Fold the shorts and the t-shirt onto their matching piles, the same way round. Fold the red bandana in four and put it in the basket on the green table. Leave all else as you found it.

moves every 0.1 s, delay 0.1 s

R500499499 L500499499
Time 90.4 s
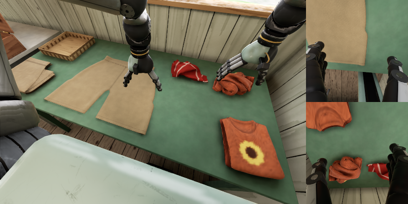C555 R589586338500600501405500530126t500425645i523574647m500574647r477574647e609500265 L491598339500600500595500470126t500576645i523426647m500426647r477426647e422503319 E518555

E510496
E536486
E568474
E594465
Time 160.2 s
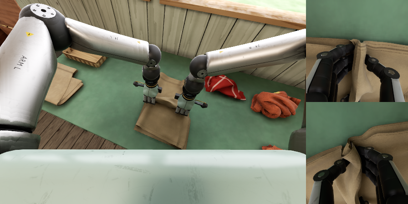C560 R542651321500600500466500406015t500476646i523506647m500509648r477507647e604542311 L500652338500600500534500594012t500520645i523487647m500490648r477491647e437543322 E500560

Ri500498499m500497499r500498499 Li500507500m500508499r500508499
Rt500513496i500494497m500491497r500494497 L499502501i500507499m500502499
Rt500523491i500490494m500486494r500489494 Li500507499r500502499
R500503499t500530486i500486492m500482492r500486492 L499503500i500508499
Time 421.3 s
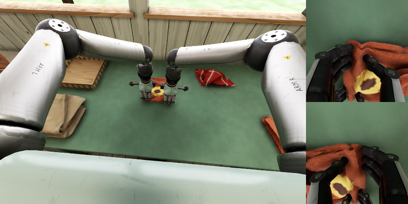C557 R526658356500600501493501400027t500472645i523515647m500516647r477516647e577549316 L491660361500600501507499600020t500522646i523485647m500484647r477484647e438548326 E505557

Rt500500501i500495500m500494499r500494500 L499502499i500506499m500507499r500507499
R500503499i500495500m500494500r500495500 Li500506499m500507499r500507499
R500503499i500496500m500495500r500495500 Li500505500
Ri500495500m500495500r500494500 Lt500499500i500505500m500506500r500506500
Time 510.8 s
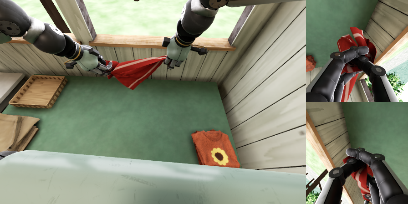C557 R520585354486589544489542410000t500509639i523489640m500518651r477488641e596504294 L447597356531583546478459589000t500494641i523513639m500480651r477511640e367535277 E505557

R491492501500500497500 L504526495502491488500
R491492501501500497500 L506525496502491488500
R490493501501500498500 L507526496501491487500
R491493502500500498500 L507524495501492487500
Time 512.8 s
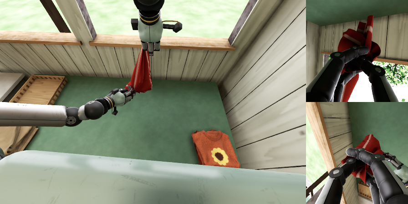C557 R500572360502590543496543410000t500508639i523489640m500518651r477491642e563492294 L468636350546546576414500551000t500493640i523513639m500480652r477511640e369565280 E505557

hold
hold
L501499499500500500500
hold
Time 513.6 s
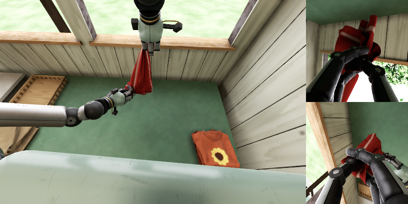C557 R500572360502590543496543410000t500508639i523489640m500518651r477491642e563492294 L468635350546545577414502550000t500493640i523513639m500480652r477511640e369565280 E505557

Lt500504499i500482506m500512494r500482505
Lt500532506i500461508m500490496r500460507
Lt500546506i500458506m500483496r500456505
Lt500541504m500482497r500462502
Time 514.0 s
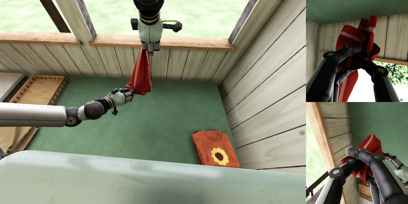C557 R500572360502590543496544410000t500508639i523489640m500518651r477491642e563492293 L468635350546545577414502550000t500499641i523499644m500481649r477497644e369565280 E505557

Lt500541502i500505500m500511498r500505500
Lt500530501i500523497m500523497r500524498
Lt500509502i500529494m500529495r500533495
Lt500511497i500480499m500484500r500484499
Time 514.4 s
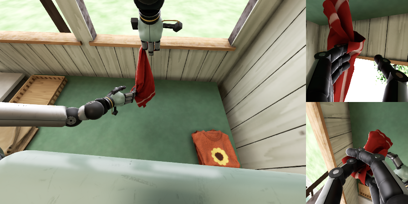C557 R500572360502590543496543410000t500509639i523489640m500518651r477489641e563492293 L468636350546545576414501551050t500551648i523487647m500483646r477484647e369565280 E505557

Lt500502497
Lt500500497
Lt500494498
Lt500490499
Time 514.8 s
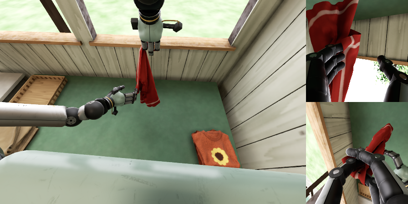C557 R500572360502590543496543410000t500508639i523489640m500518651r477488641e563492293 L468636350546545576414501551070t500553646i523465647m500465647r477465647e369565280 E505557

Lt500493499
Lt500494500
Lt500495500
Lt500495500
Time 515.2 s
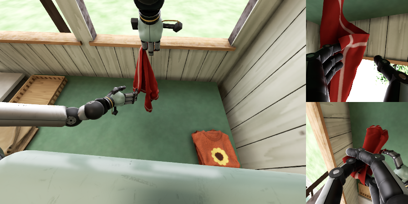C557 R500572360502590543496543410000t500508639i523489640m500518651r477488641e563492293 L468636350546545576414501551065t500545645i523462646m500463647r477462646e369565280 E505557

Lt500493500i500504500m500504500r500504500
Lt500485498i500509499m500509499r500509499
Lt500498500i500499500m500499500r500499500
hold
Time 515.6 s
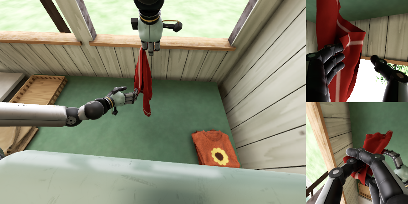C557 R500572360502590543496543410000t500509639i523489640m500518651r477488641e563492293 L468636350546545576414501551055t500538645i523465646m500466647r477465646e369565280 E505557

hold
L500499497
L499497494501501501500t500502500
L498495491e495501490
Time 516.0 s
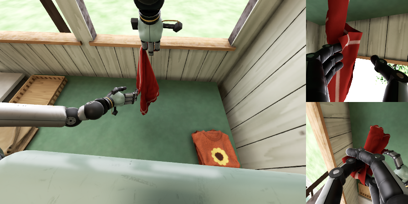C557 R500572360502590543496543410000t500508639i523489640m500518651r477488641e563492293 L468636349546545576414501551059t500539645i523462646m500462647r477462646e369565280 E505557

L495493487e492502483
L492491483
L490489482
L491490483
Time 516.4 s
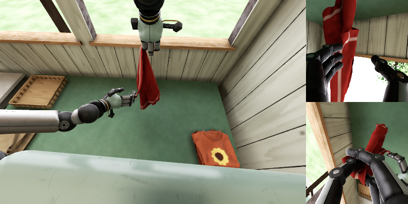C557 R500572359502590543496543410000t500508639i523489640m500518651r477488641e563492293 L465633345546545576414500552059t500539645i523462646m500462647r477462646e365565273 E505557

L492491484
L494492486
L495493488
L497495491
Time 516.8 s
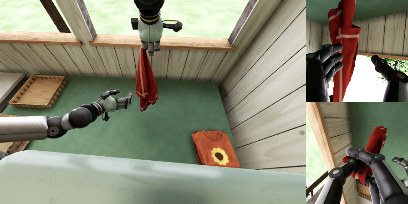C557 R500572360502590543496543410000t500509639i523489640m500518651r477488641e563492294 L461629338546545576414500552060t500539645i523462646m500462647r477462646e362562265 E505557

hold
hold
hold
hold
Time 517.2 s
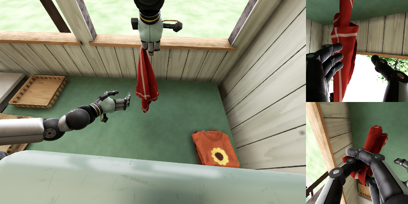C557 R500572360502590543496543410000t500508639i523489640m500518651r477488640e563492294 L461628337546545576414500552060t500539645i523462646m500462647r477462646e361562262 E505557

hold
hold
hold
hold
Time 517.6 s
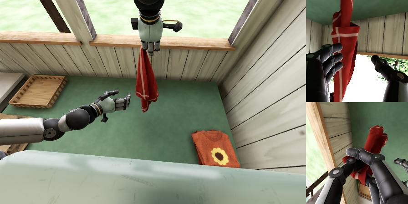C557 R500572360502590543496543410000t500508639i523489640m500518651r477488640e563492294 L461628337546545576414500552060t500539645i523462646m500462647r477462646e361562262 E505557

hold
hold
hold
hold
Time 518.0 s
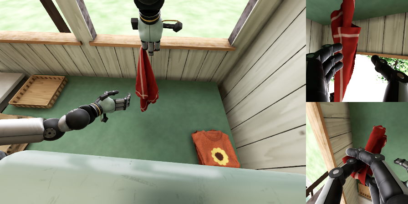C557 R500572360502590543496543410000t500509639i523489640m500518651r477488641e563492294 L461628337546545576414500552060t500539645i523462646m500462647r477462646e361562262 E505557

hold
hold
hold
hold
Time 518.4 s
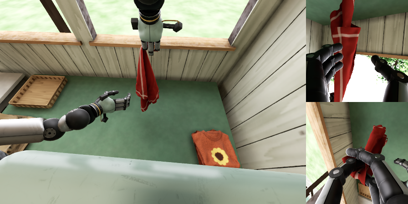C557 R500572360502590543496543410000t500508639i523489640m500518651r477488640e563492294 L461628337546545576414500552060t500539645i523462646m500462647r477462646e361562262 E505557

hold
hold
hold
hold
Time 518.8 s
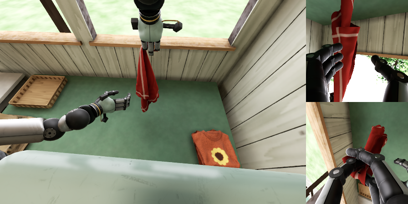C557 R500572360502590543496543410000t500508639i523489640m500518651r477488640e563492294 L461628337546545576414500552060t500539645i523462646m500462647r477462646e361562262 E505557

hold
hold
hold
hold
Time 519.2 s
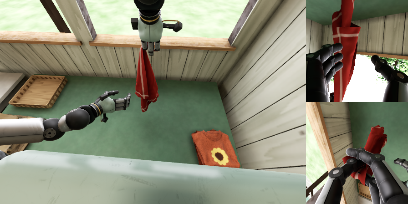C557 R500572360502590543496543410000t500509639i523489640m500518651r477488641e563492294 L461628337546545576414500552060t500539645i523462646m500462647r477462646e361562262 E505557

hold
hold
hold
hold
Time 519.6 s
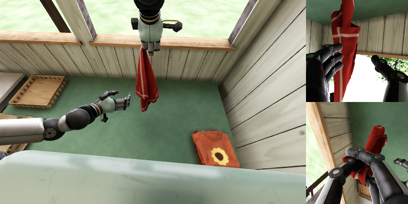C557 R500572360502590543496543410000t500508639i523489640m500518651r477488640e563492294 L461628337546545576414500552060t500539645i523462646m500462647r477462646e361562262 E505557

hold
hold
L497500503501502500500t500499500i500501500m500501500r500501500
L492502507501505500500t500496500i500504500m500505500r500504500
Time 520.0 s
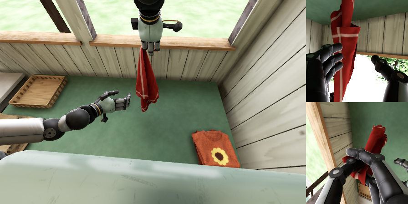C557 R500572360502590543496543410000t500508639i523489640m500518651r477488640e563492294 L460628337547545576415500552060t500539645i523462646m500462647r477462646e361562262 E505557

L487503511501508499500i500502500m500502500r500502500
L484504515501510498500t500487498i500507499m500507499r500507499
L483506518501512499500t500498500i500502500m500502500r500502500
L484506520501513499500t500494499i500503500m500504499r500503500
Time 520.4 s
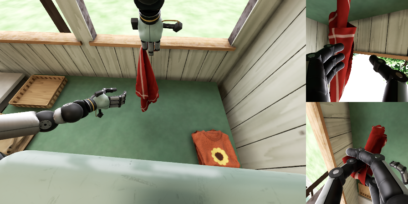C557 R500572360502590543496543410000t500509639i523489640m500518651r477488640e563492294 L454630343557543570422501562049t500533644i523466646m500467646r477466646e359559257 E505557

L486505521501514498500t500503501i500500501m500499500r500500501
L489504520501514498500
L493504520501514498500
R502499498 L497503520502514498500
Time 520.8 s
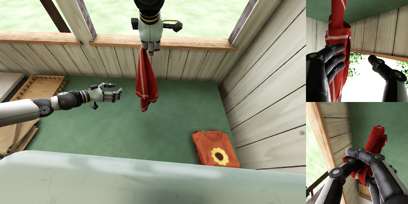C557 R500572360502590543496543410000t500508639i523489640m500518651r477488640e563492294 L449632351569540560434502575048t500533645i523467647m500467646r477467647e360558259 E505557

L500503520502513499500
L501503519501513499500e511503530
L503502519501514498500e513503532
L505502519502513498500e516505534
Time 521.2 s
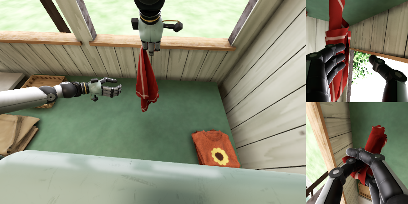C557 R500572360502590543496543410000t500508639i523489640m500518651r477488640e564492293 L448634360581537545451502587050t500534645i523467647m500467646r477467647e363560270 E505557

L508503519502513498500
L510502519502513499500
L511501517501512499500
L511501513501510499500
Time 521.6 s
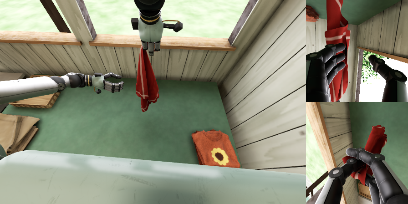C557 R500572359502590543496543410000t500509639i523489640m500518651r477488640e564492293 L451636368590533528470501595050t500534645i523467647m500467646r477467647e371562284 E505557

L509500509501507499500
L506499505501504499500
L504499502501502500500
L502499499
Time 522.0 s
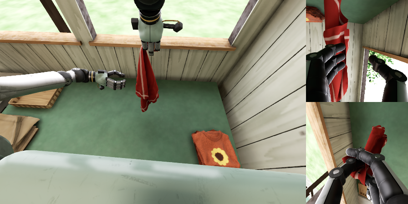C557 R500572359502590543496543410000t500508639i523489640m500518651r477488640e563492293 L455636373593531517482500598050t500534645i523467647m500467646r477467647e377565292 E505557

L501499499500500500500
hold
hold
hold
hold
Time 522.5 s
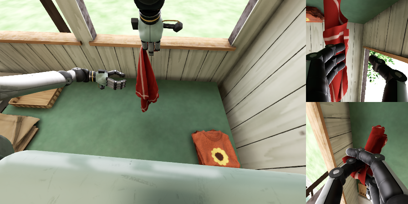C557 R500572359502590543496543410000t500508639i523489640m500518651r477488640e564492293 L455636373593531517482500598050t500534645i523467647m500467646r477467647e377565293 E505557

R502499499500502501500 L501499496500499500500t500498500i500502500m500501500r500502500
R502499499501504501500 L502499493500497500500t500495500i500505500m500505500r500505500
R503500499501506501500 L503499490500495500500i500505500r500505500
R504500499501508502500 L503499488501494500500t500495500i500506500m500505500r500505500
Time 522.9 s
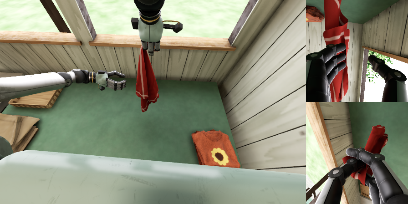C557 R500572359503590544493544410000t500509639i523489640m500518651r477488640e563492293 L455636372593531519480500598048t500533645i523468647m500468646r477468647e376565291 E505557

R505500500501509502500 L504500487501493500500t500499500i500501500m500500501r500501500
R505499500501510502500 L506500487500493500500t500494499i500503499m500502500r500503499
R505500501501511502500e492498498 L507499486500493499500t500498500i500501500m500501500r500502500
R505500501501511503500e490495495 L507499486500492499500t500497500i500502500
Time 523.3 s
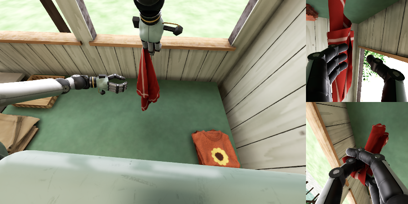C557 R502572360506590544478544413000t500508639i523489640m500518651r477488640e562492294 L457637367590531530469500595039t500528645i523473646m500471647r477473646e372564286 E505557

R504500500501510503500e491497497 L507500486500492500500t500500501m500502500
R504500500501510502500e493501501 L507500486501492500500t500501500
R504499501502511502500 L508500487501492500500t500501500
R504500501501511502500 L509500488500493499500
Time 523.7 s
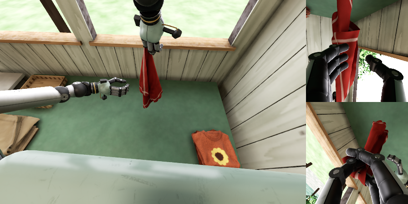C557 R504573361510589544463544419000t500508639i523489640m500518651r477488640e560491293 L460637362586530541458499591037t500528645i523475647m500473647r477474647e368564280 E505557

R504500501501511503500e491500500 L510500488500493499500i500499500
R504500501501510503500e490497496 L510500487500492500500
R504499500501510502500e490499498 L510500486500492500500
R503499500501510502500e491503502 L510500487501492499500
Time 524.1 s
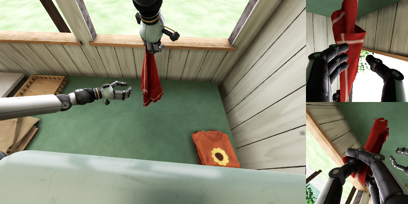C557 R505573362514589543449544426000t500509639i523489640m500518651r477488640e557490292 L463637357581530550448500585037t500528645i523474647m500474647r477474647e367565276 E505557

R503500501501511503500 L513500487501492499500
R504501502501511503500e490501500 L514500488500492500500
R504501502501511502500e487498496 L514500489500492500500
R503500501502511502500e488500498 L514500490501493500500
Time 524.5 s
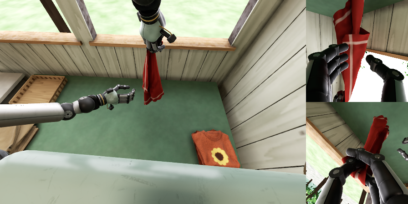C557 R506573364518589542436543437000t500508639i523489640m500518651r477488640e554491292 L468638352575529560438500578037t500528645i523474647m500474647r477474647e367567275 E505557

R502499501502510502500 L514501491501493499500
R503499501501510502500 L514500492501492499500
R503500502501511503500 L515500493500492500500
R503500503501511503500 L515500494500492500500
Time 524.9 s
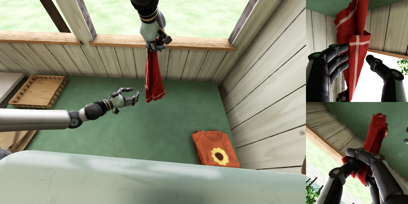C557 R506573365521589541426542447000t500508639i523489640m500518651r477488640e550491292 L473638349569528567430499572037t500528645i523474647m500474647r477474647e369572277 E505557

R503500502501511502500 L515500494500492499500
R503500502501511502500e489502500 L515500493501492499500
R502500501501510502500e487500497 L515500494501492500500
R502499502502510503500 L515500494500492500500
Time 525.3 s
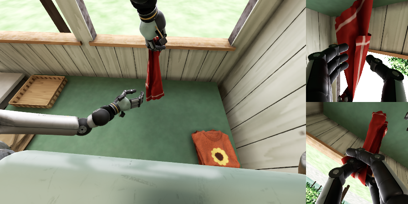C557 R507574366524589538417539460000t500509639i523489640m500518651r477488640e547493293 L479639347560528575422500563037t500528645i523474647m500474647r477474647e373579281 E505557

R503499502502511503500 L516500495500492499500e519521513
R503499503501511502500 L517500496501492499500e521522514
R503500503501509502500 L515501497501493500500
R502500502501507502500 L512500497500494500500
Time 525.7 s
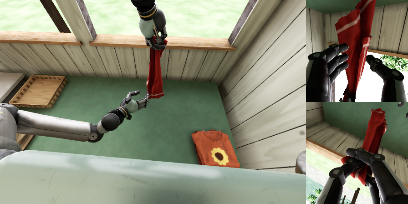C557 R508574368527590535410537475000t500508639i523489640m500518651r477488640e543494293 L485639346552527581416500553037t500528645i523474647m500474647r477474647e381588286 E505557

R502499500501506501500 L509499497500495500500
R501499499500504501500 L507499497
L504499498501499500500
hold
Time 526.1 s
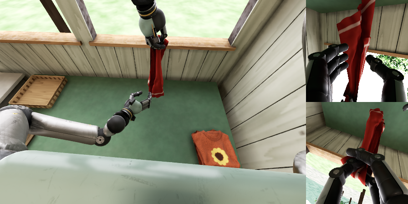C557 R508574369528590534408535483000t500508639i523489640m500518651r477488640e542496294 L489640345546527584412500548037t500528645i523474647m500474647r477474647e386594288 E505557

hold
hold
hold
hold
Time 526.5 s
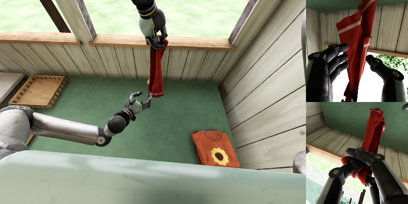C557 R508574369528590533408535483000t500509639i523489640m500518651r477488640e542496294 L489640345546527585412500547037t500528645i523474647m500474647r477474647e387595288 E505557

hold
hold
hold
hold
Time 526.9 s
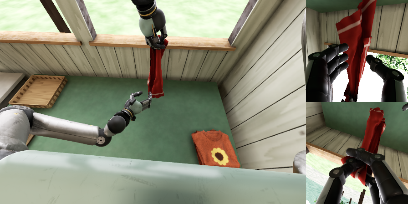C557 R508574369528590533408535483000t500508639i523489640m500518651r477488640e542496294 L489640345546527585412500547037t500528645i523474647m500474647r477474647e387595288 E505557

hold
hold
hold
hold
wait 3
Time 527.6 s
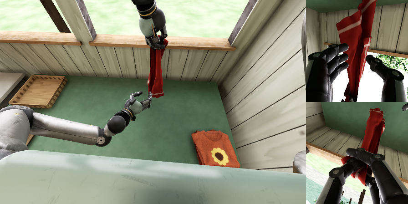C557 R508574369528590533408535483000t500509639i523489640m500518651r477488640e542496294 L489640345546527585412500547037t500528645i523474647m500474647r477474647e387595288 E505557

hold
hold
hold
L502500501500499500500
L502501505
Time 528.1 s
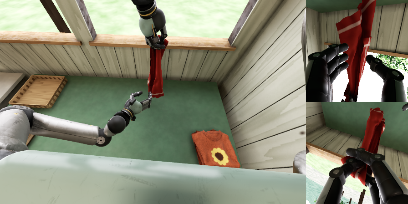C557 R508574369528590533408535483000t500508639i523489640m500518651r477488640e542496294 L489640345546527585412500547037t500528645i523474647m500474647r477474647e387595288 E505557

L503501508501498500500
L503502510501497500500
L504503511501497500500
L503503513501497499500
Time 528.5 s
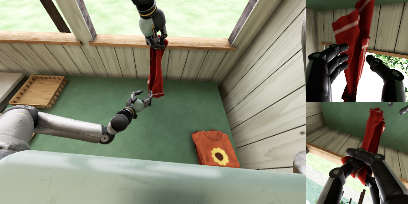C557 R508574369528590533408535483000t500508639i523489640m500518651r477488640e542496294 L490641349543526586411500545037t500528645i523474647m500474647r477474647e389596289 E505557

L504503514501497499500
L504503514501497500500
L504502513501497500500
L503503513501496500500e511502508
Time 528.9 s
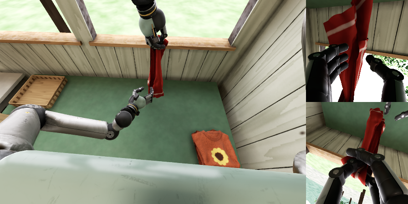C557 R508574369528590533408535483000t500509639i523489640m500518651r477488640e542496294 L491642356539524589408500540037t500528645i523474647m500474647r477474647e393598291 E505557

L504503514501496499500
L504503514501497499500
L504503511501498500500
L502501509501498500500
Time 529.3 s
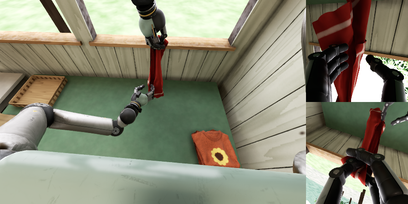C557 R508574369528590533408535483000t500508639i523489640m500518651r477488640e541496294 L492645362535523591407500536037t500528645i523474647m500474647r477474647e397600294 E505557

L502501507500498500500
L502501504
hold
hold
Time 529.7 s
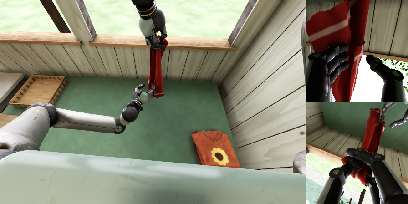C557 R508574369528590533408535483000t500509639i523489640m500518651r477488640e542496294 L493645366533522592406500534037t500528645i523474647m500474647r477474647e400601295 E505557

hold
hold
L501499499
hold
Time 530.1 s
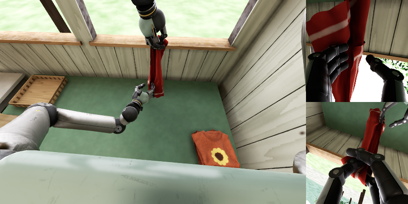C557 R508574369528590533408535483000t500509639i523489640m500518651r477488640e542496294 L493645366533522592406500534037t500528645i523474647m500474647r477474647e400601295 E505557

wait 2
L501499499
L501499500
L501499503
L501499505
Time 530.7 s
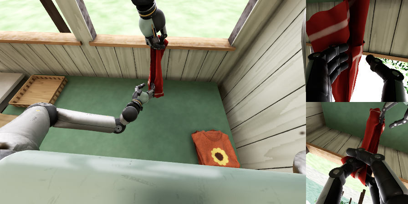C557 R508574369528590533408535483000t500508639i523489640m500518651r477488640e542496294 L493645366533522592406500534037t500528645i523474647m500474647r477474647e400601295 E505557

L500499507
L500500508501500500500
L499500508
L498500508
